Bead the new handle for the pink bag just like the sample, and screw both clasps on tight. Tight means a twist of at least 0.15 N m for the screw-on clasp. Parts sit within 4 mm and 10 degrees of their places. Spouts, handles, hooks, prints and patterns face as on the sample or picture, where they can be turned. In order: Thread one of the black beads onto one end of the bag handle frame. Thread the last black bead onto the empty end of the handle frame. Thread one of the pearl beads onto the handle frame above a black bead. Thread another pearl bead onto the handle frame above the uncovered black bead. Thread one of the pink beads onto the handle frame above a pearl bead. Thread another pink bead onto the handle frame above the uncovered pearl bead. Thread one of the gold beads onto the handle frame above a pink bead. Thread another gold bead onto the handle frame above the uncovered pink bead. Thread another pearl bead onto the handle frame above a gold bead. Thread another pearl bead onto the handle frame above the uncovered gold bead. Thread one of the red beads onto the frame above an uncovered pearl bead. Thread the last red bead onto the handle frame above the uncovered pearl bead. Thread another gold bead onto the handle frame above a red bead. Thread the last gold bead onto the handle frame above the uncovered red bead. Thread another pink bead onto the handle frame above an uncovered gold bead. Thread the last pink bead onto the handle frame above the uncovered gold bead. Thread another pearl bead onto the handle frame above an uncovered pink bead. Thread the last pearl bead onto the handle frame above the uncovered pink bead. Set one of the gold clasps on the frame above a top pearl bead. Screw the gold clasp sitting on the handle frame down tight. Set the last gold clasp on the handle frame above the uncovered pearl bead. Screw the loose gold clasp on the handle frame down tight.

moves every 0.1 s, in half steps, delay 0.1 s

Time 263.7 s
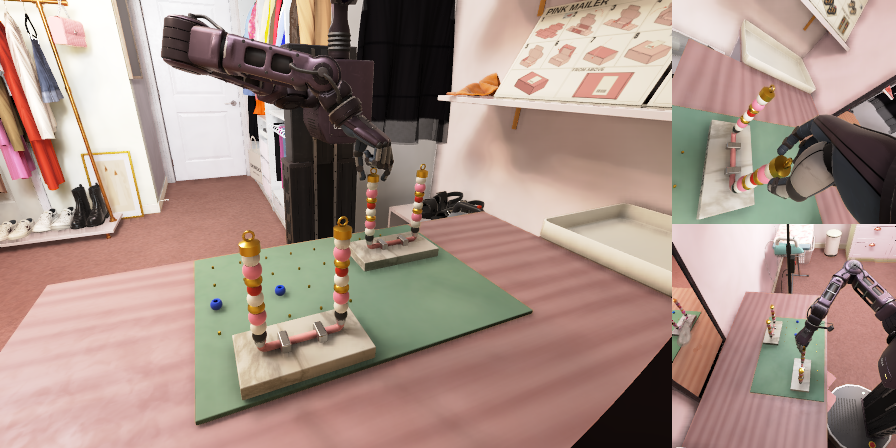C524 R519544406500600500596500471014t504523605i522561605m506538563r492534555l482533549e432487421

Rt495509499i505492500
Rt503510499i497490499
Rt508511499i493489497
Rt510507500
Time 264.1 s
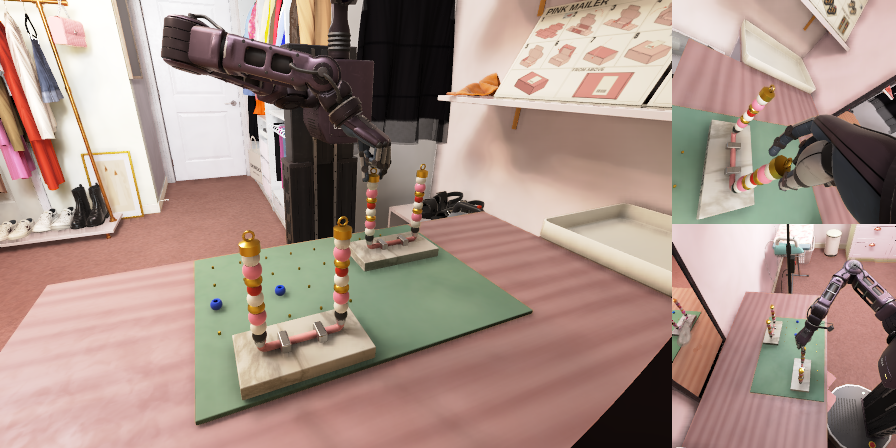C524 R519544406500600500596500471001t499531604i525551605m506538563r492534555l482533549e432487421

Ri496495498
Rt509506499i496495498
Rt509507498i495495498
Rt510507498i495495498
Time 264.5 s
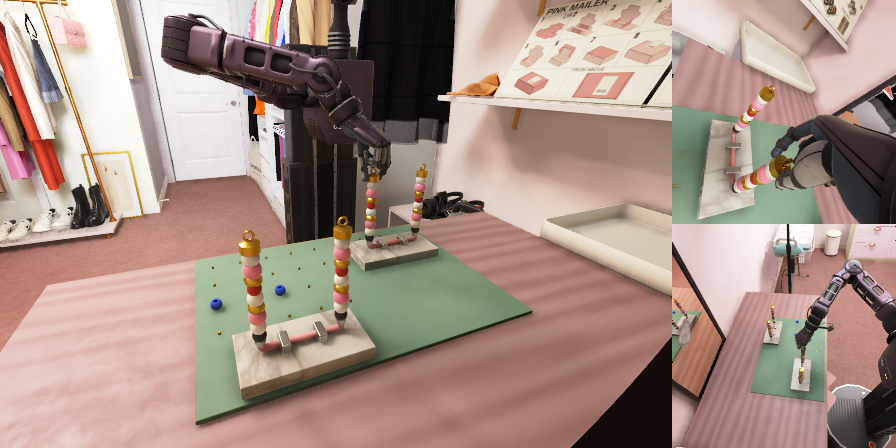C524 R519544406500600500596500471004t503529605i522554605m506538563r492534555l482533549e432487421

Rt510508497i494494498
Rt509509497i494493498
Rt509510496i495492497
Ri496491497
